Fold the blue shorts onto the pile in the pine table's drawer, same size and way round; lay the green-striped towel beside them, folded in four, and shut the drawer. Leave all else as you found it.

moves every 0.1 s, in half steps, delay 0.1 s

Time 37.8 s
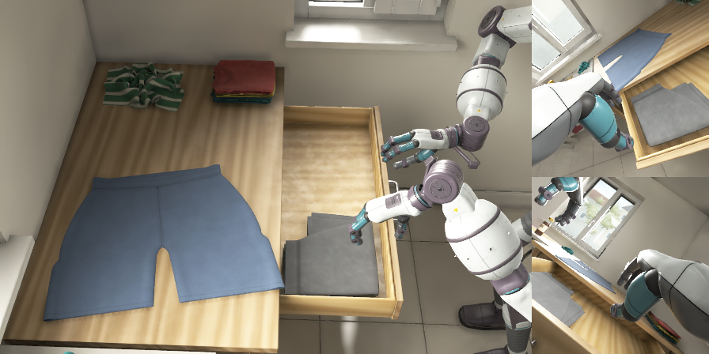C548 R594854588426567494435426482046t521525653i530591655m506590654e695817702 L572837505500600500600500503079t522492653i530393655m506392654e673844444

R425476504507492472500e432466511 L483512502500496500500t500490500i500511500m500511500
R425476504506494473500e431466505 L483510502500496500500t500490500i500511500m500511500
R426484505504494472500e432466504 L484512500500496500500t500491500i500505500m500505500
R426488505503494474500e431466501 L481512501500496500500t500498500i500504500m500505500
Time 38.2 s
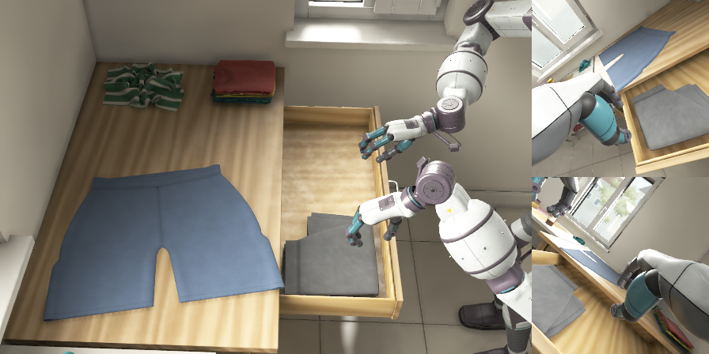C548 R579850588440580494423441475046t521525653i530591655m506590654e681810704 L568839505501600500600499506052t522479653i530406655m506406654e671844446

R426490505505492475500 L479514500499494502500t500498500
R429494504505494475500 L478514502i500504500m500501500
R432494504505494475500 L480512503502496501500t500490498i500508498m500503499
R435498503505494475500 L480514503502496501500t500499500i500500499m499500500
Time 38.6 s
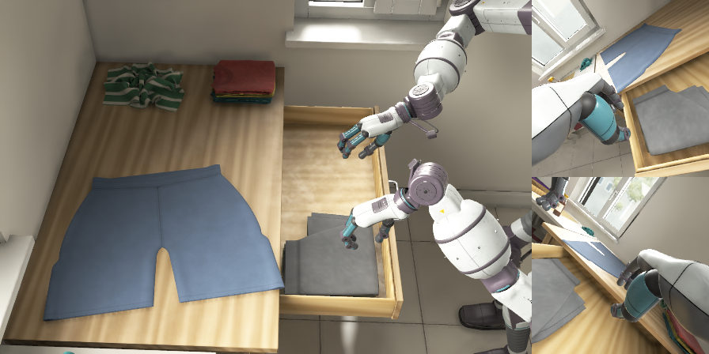C548 R565849589455589494416456470046t521525653i530591655m506590654e668804703 L564842506500600500600500509046t522476653i530410655m506409654e670845448

R435498503504494477500 L481514501500494500500i500497500m500500501
R436500504504494477500e440470485 L478514502500494500500m500499501
R439500503503494479500e441470483 L478514502500494500500t500501500
R439500503504496480500e442472482 L478514502
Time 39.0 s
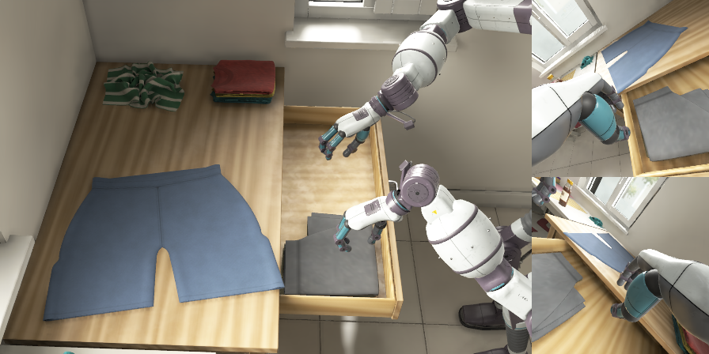C548 R553849590471595496411471465046t521525653i530591655m506590654e655799700 L560844506501600500599499513045t522475653i530409654m506409655e668846450

R443504503504496480500 L481516501500496500500
R444502501503496481500 L479512500499496502500
R446504502503496481500 L481514501499494502500
R448504503502496483500 L480512503
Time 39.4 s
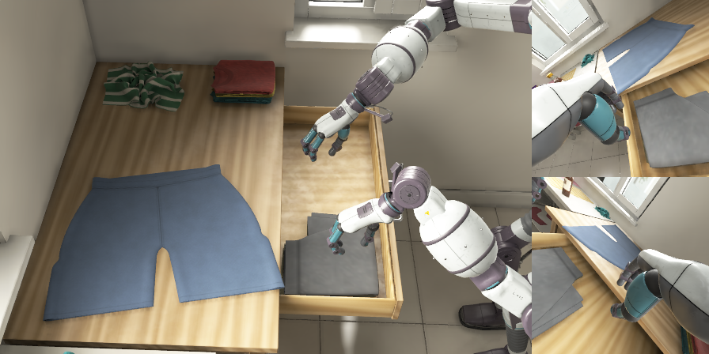C548 R542850590484599498409484461046t521525653i530591655m506590654e644794696 L556847506500600500599500516045t522475653i530409654m506409655e666846452

R451504502502496483500 L480512503502496501500
R453506502502496483500 L481514501500496500500
R453506502503496486500e456484471 L483514502500494500500
R456504501503496490500 L483512502
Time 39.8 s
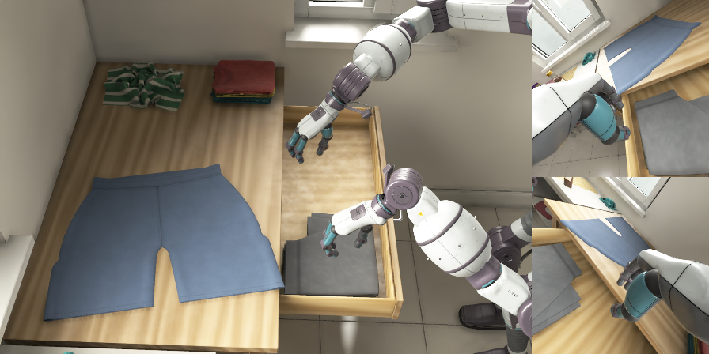C548 R532851591496600499409496458046t521525653i530591655m506590654e635791690 L552850507500600500598500519045t522475653i530409654m506409655e665846454

R460506503 L484510500500496500500
R464506503 L484508500500496500500
R466506504 L486510501
R467506502 L487510502502498501500
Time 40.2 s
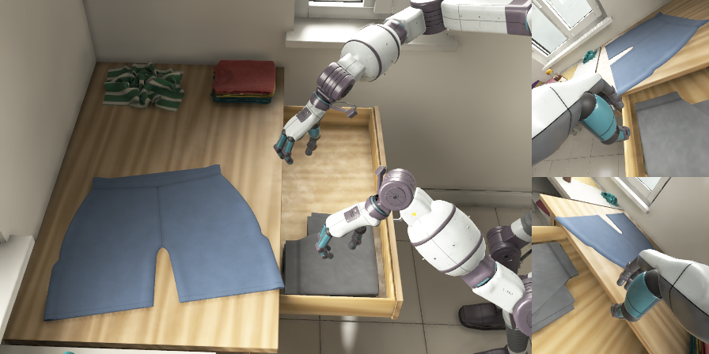C548 R524852591500600501410500457046t521525653i530591655m506590654e629790685 L549852507501600500598499522045t522475653i530409654m506409655e663846457

R468506500 L488508500499496502500
R470506501500500500500 L488506500
R474506502 L490506501500498500500
R481506501 L493506501
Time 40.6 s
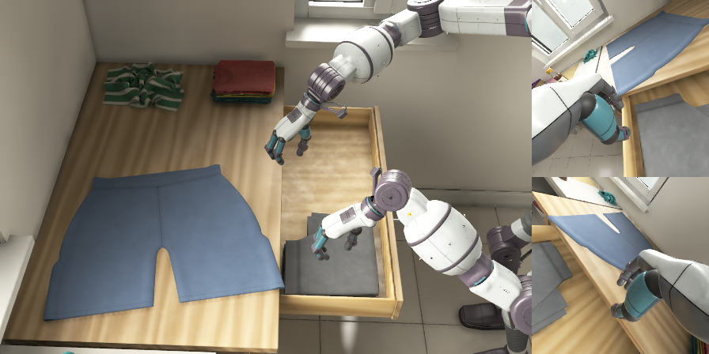C548 R518854591500600500410500457046t521525653i530591655m506590654e626790682 L546854507500600500597500524045t522475653i530409654m506409655e662847458

R488502500
hold
hold
hold
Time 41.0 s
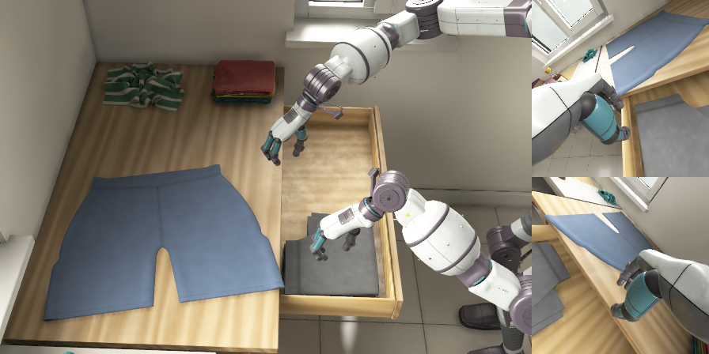C548 R516854591500600500410500457046t521525653i530591655m506590654e624791680 L545854507500600500597500524045t522475653i530409654m506409655e661847459

B501500500
B509500500
B523500500
B539500500
